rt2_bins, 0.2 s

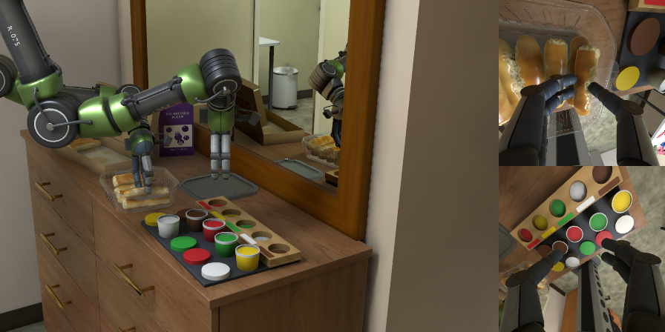R 475 -440 1098, 0 0 -100, -61 -79 0, 58, tips 0 -38 145, 12 37 146, -12 37 146. L 458 -138 956, -6 -25 -97, -25 -93 26, 17, tips 0 18 145, 12 -16 146, -12 -17 146. Base. Camera -336 -1530 1588, 60 73 -34, 78 -63 2

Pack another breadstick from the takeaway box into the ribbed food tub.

0 128 128 128 128 128 128 138 128 128 128 128 128 128 128 128 128 128 130 135 128 128 128 191 128 134 129 128 122 128 128 122 128 128 128 128
